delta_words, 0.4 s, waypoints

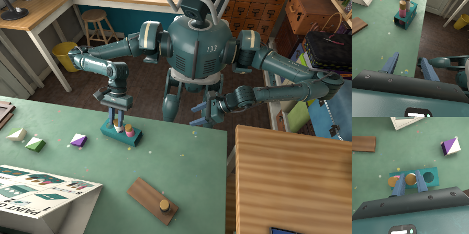R -236 614 423, -16 87 -47, -95 0 32, 26. L 77 593 440, -74 67 10, 14 1 99, 60. Base. Camera 725, 1 81 59, 100 -1 0

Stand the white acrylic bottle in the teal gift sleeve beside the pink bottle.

R down 14 tipaway 0 close 10 L right 1 near 1
